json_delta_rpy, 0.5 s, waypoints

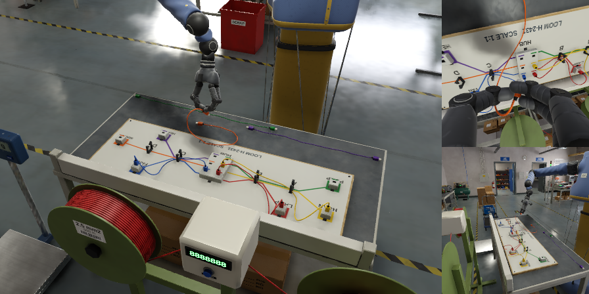R 645 -446 245, 44 0 -90, 44 87 21, 0, tips 0 -13 160, 15 -1 156, -15 17 162. Base. Camera 1975 -197 1184, -76 -10 -64, -13 99 0

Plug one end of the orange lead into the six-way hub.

{"arm": {"position": {"x": 35.4, "y": -42.6, "z": -38.0}, "rotation": {"roll": -11.7, "pitch": -6.4, "yaw": 11.2}, "thumb": {"thumb_x": 0.0, "thumb_y": 15.4, "thumb_z": -11.0}, "index": {"index_x": 0.0, "index_y": -4.6, "index_z": -3.6}, "middle": {"middle_x": 0.0, "middle_y": -22.8, "middle_z": -13.2}}}
